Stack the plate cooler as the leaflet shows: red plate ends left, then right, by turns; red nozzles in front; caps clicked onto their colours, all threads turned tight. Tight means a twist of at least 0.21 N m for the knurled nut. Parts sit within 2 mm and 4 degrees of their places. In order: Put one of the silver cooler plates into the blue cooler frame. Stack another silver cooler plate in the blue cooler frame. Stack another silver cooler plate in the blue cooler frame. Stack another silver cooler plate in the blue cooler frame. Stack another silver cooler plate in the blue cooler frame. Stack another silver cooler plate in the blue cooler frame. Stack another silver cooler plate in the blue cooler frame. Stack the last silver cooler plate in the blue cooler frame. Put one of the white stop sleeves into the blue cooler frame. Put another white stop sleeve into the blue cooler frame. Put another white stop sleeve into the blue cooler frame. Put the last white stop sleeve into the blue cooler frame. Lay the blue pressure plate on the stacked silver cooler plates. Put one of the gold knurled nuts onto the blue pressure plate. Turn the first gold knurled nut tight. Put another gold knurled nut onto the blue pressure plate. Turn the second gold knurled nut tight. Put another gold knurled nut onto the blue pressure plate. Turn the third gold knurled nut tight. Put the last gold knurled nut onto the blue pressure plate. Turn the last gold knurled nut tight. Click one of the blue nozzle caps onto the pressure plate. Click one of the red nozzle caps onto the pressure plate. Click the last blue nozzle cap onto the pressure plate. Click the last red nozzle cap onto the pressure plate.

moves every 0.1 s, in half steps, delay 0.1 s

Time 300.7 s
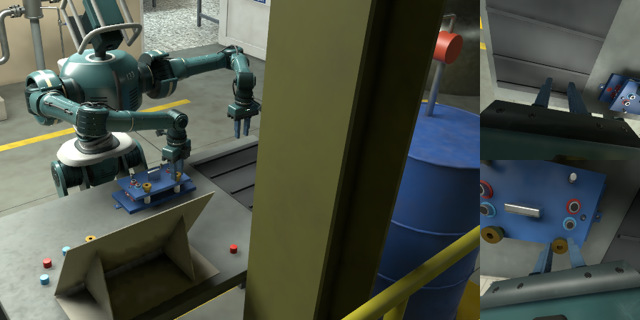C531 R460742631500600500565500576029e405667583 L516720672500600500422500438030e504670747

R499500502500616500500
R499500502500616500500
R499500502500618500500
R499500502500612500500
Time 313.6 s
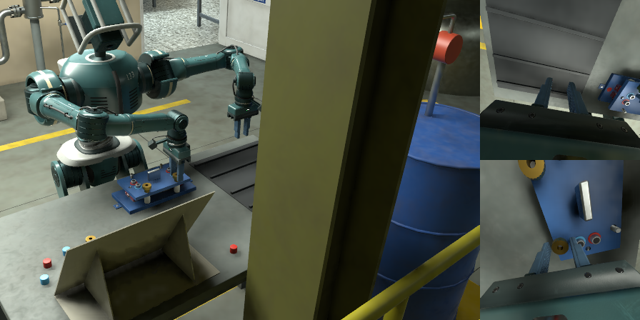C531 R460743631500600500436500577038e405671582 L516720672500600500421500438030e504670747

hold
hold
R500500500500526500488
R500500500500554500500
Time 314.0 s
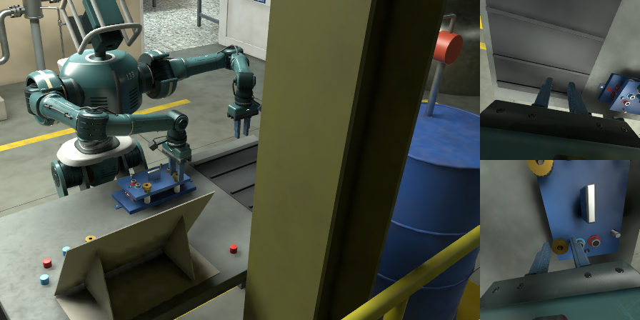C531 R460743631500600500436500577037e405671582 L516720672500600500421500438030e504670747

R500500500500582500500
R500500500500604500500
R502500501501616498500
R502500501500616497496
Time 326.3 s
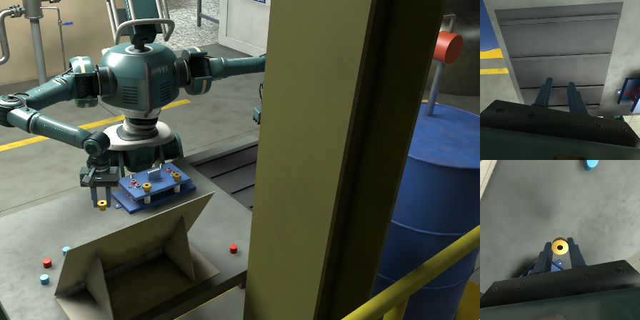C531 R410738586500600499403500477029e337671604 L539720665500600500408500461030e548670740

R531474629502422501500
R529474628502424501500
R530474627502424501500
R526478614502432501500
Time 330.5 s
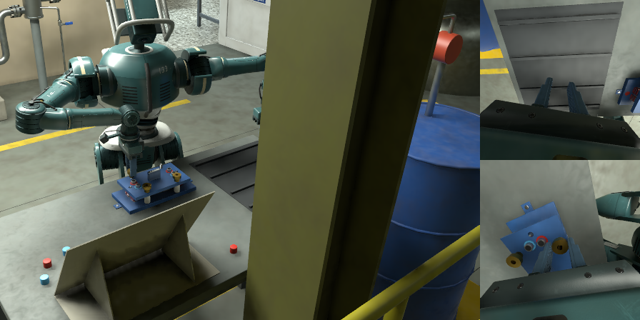C531 R421741632499600500481500598030e354676599 L539720665500600500408500461030e548669740

R504498502499618497500e501504498
R504498502499616497500 Le502508501
R502498501499616497500
R502498501499616497500
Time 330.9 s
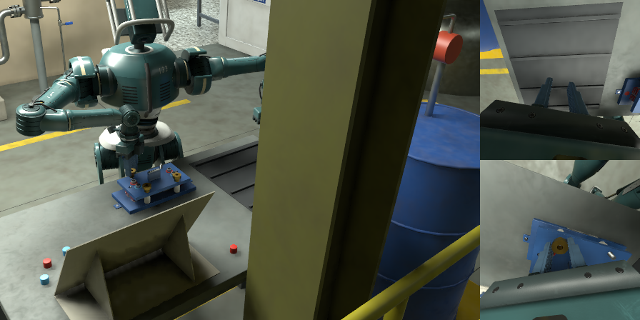C531 R421741632500600500555500584030e354678599 L539720665500600500408500461030e548670740

R502498501499616497500e500504500
R502498501499618497500
R502498501501618498500
R502498501501616498500
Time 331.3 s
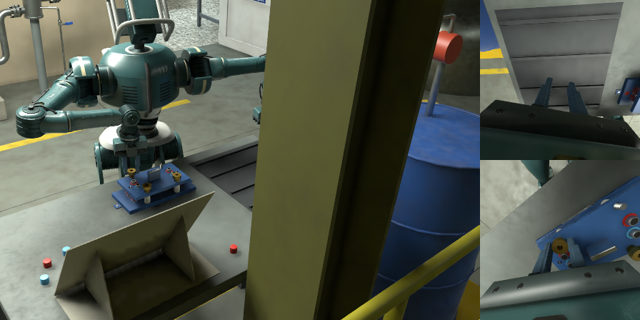C531 R421741632500600500600500499030e354680599 L539720665500600500408500461030e548670740

R502498501499612497500e498502499
R502498501499600497500
R502498501501566498500
R502498501501530498510
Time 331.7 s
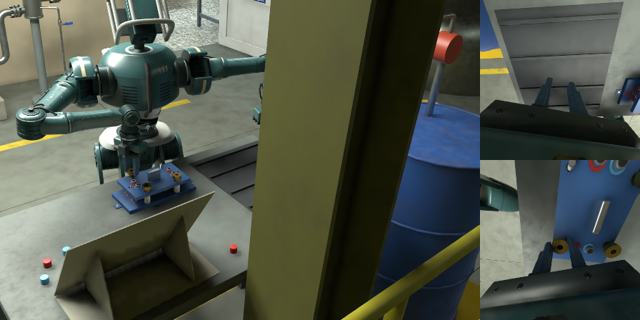C531 R421741632500600500576500435030e354681599 L539720665500600500408500461030e548670740

R502498501501488498508
R500500500500452500500
R498502499499420502500
R498500499499396502500
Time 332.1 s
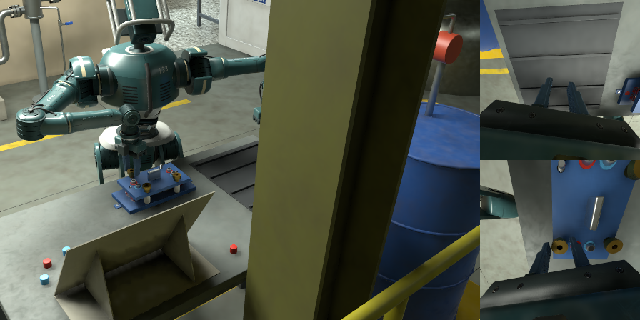C531 R421741632500600500588500453038e353680599 L539720665500600500408500461030e548670740

R500500500499386502500e503486499
R499500502501384503500
R499500502501382503500
R500500500500382500500
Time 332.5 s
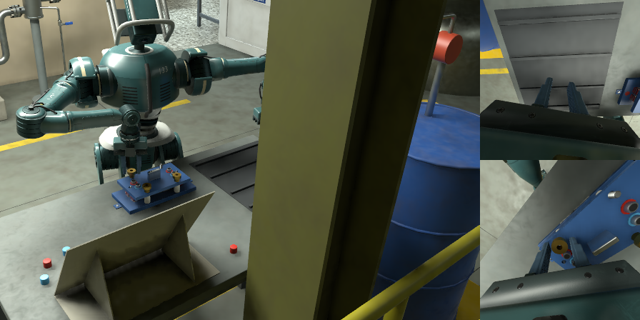C531 R421741632500600500593500536038e354679599 L539720665500600500408500461030e548671740

R501500498500382500500e500486500
R501500498499384502500
R500500500499384502500
R500500500500384500500
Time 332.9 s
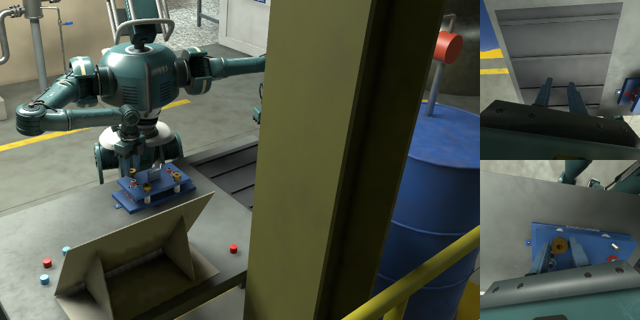C531 R421741632500600500531500595038e354676598 L539720665500600500408500461030e548670740

R500500500502382501500
R500500500499382502500e504492500
R500500500499382502500
R500500500499382502500
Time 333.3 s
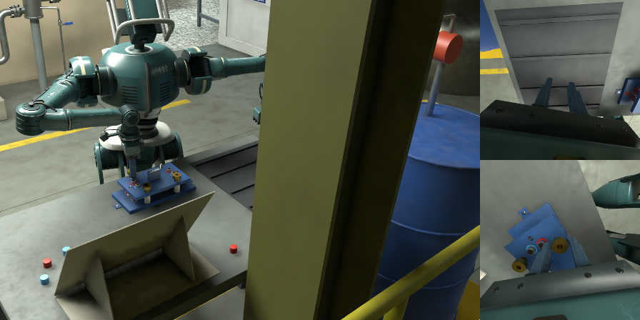C531 R421741632500600500446500584038e354675598 L539719665500600500408500461030e548669740

R500500500499384502500
R500498500500384500500e499488502
R500500500501384503500
R500500500501384503500
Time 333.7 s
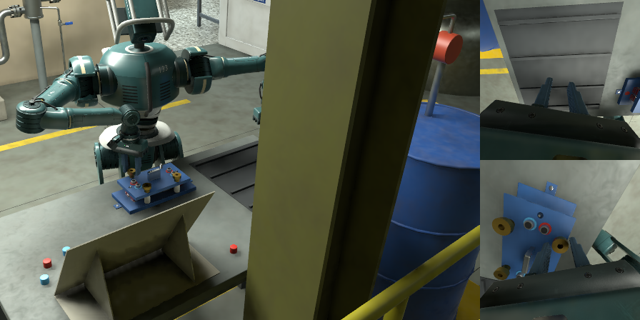C531 R421741632500600500401501511038e354674599 L539720666500600500408500461030e548671740

R502498501500384500500e500490500
R500500500500382500500
R500500500499382502500
R500502500499384502500
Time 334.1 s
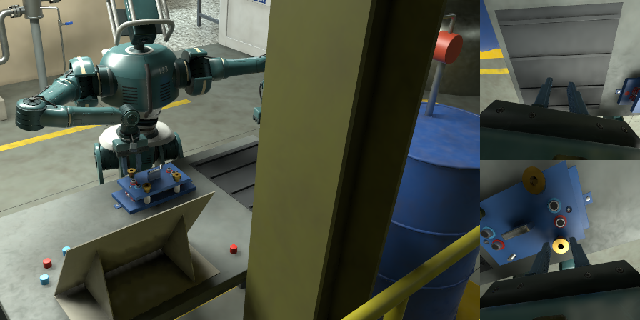C531 R421741632501600500429500430038e354672599 L539720665500600500408500461030e548671740

R500500500499384502500e506488501
R500500500499388502500
R500500500499410502500
R500500500500442500500
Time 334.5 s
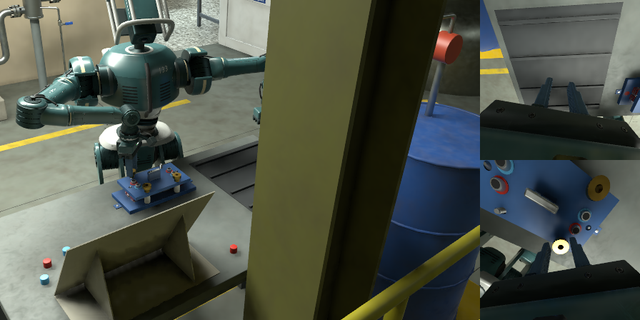C531 R421741632500600500511500401038e355671599 L539720665500600500408500461030e548670740

R500500500500470500500
hold
hold
R500500500500526500488
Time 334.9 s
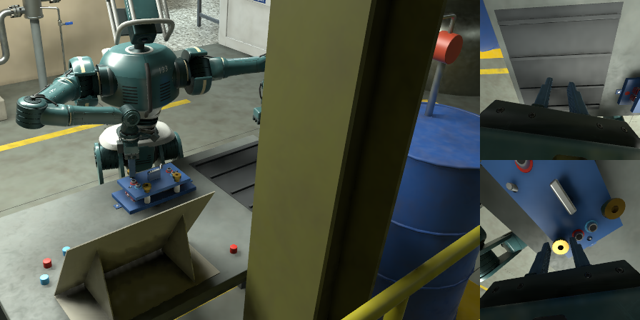C531 R421741632500600500524500403038e355671599 L539720665500600500408500461030e548670740

R500500500500554500500
R500500500500582500500
R499500502501604498500e500500500
R499500502501616498500
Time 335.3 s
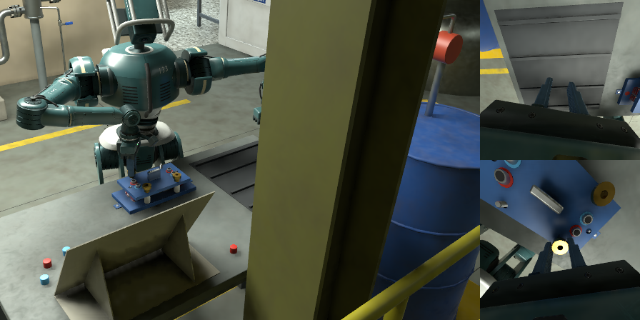C531 R421741632500600500477500403029e355671598 L539720665500600500408500461030e548670740

R499500502501616498500
R498500504501616498500
R500500504501618498500e502506501
R500500504501618498500
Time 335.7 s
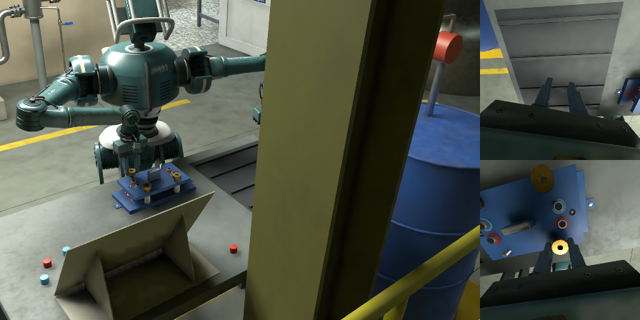C531 R421741632500600499406500466029e355673598 L539720665500600500408500461030e548670740

R501500503501616498500
R501500503501618498500e500502500
R501500503501618498500
R503500503502618496500
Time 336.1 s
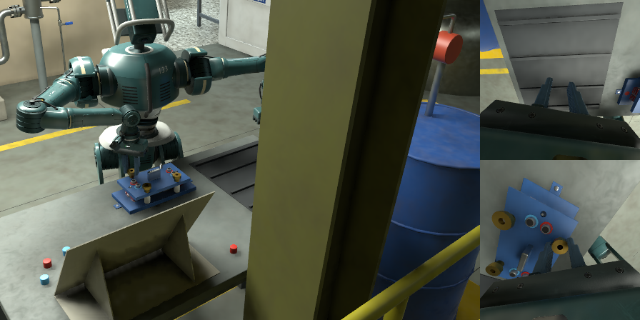C531 R421741632499600500409499542029e355674598 L539720665500600500408500461030e548670740

R503500503500616496500
R503500503499616497500e498508499
R504500502499616497500
R502500501499618497500e498506499
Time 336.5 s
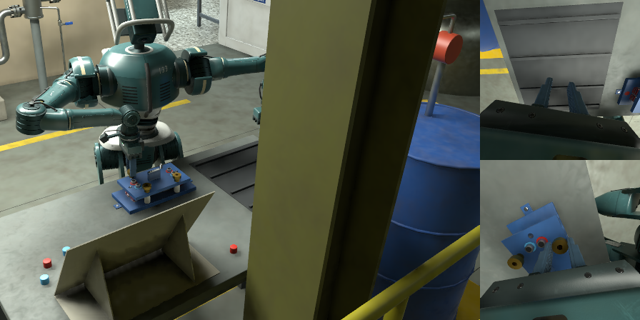C531 R421741632499600500485500599029e354676598 L539720665500600500408500461030e548670740

R502500501499618497500
R502500501499618497500
R502500501499616497500e500502500
R502498501499618497500
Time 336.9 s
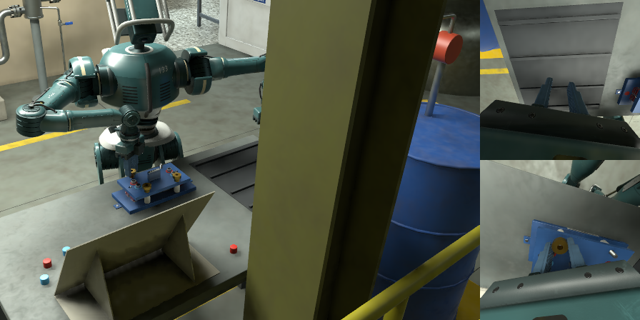C531 R421741632500600500567500574029e354678599 L539720665500600500408500461030e548670740

R503498499501618498500
R503498499501618498500
R503498499499616497500
R501498498498618499500e500504500
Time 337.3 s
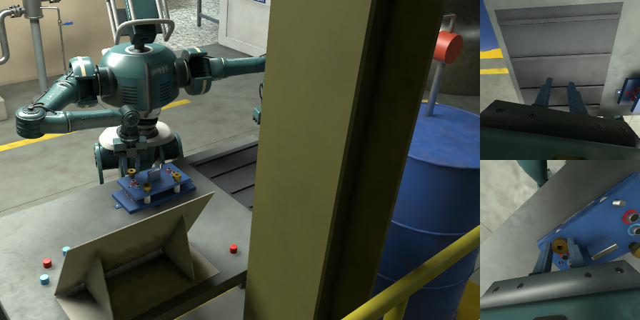C531 R421741632500600500600500494029e353680599 L539720665500600500408500461030e548670740

R501498498498612499500
R501500498498586499500
R500500500499554497510
R500498500501506498509
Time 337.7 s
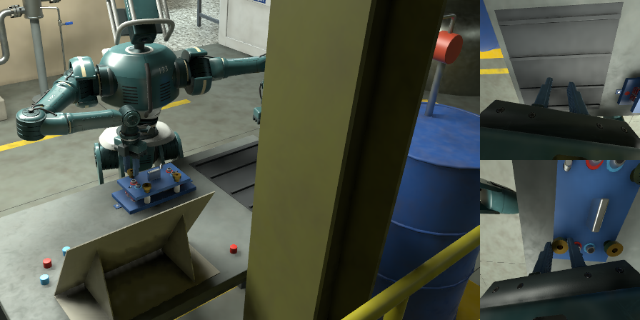C531 R421741632500600500576500435033e353681599 L539720665500600500408500461030e548670740

R500500500500460500500
R500500500499420502500e501490498
R500500500499394502500
R500500500500386500500
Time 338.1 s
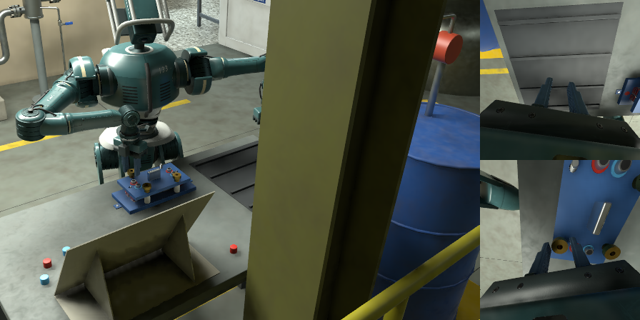C531 R421741632500600500599500483038e353680599 L539720665500600500408500461030e548669740

R500502500501384503500e499490497
R500500500499384502500
R500500500500384500500
R499500502500382500500
